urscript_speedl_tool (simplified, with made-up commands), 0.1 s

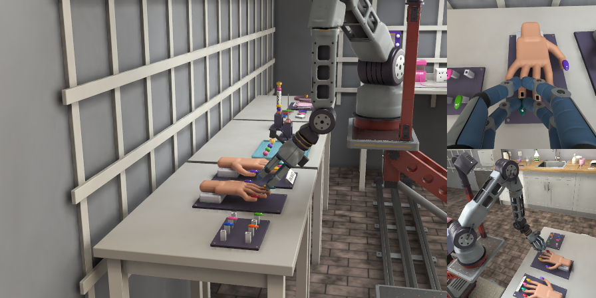R 119 512 1561, -63 76 15, 23 0 97, 0, tips 18 -6 146, 18 7 146, -18 8 146, -18 -8 146. Camera 606, 0 26 97, 100 2 0

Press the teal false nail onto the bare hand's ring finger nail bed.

speedl(in_tool([0.000, 0.000, 0.000, 0.00, 0.00, 0.00]), a=5)
rq_move(255)
set_thumb([0.000, 0.000, 0.000])
set_index([0.000, 0.000, 0.000])
set_middle([0.000, 0.000, 0.000])
set_ring([0.000, 0.000, 0.000])
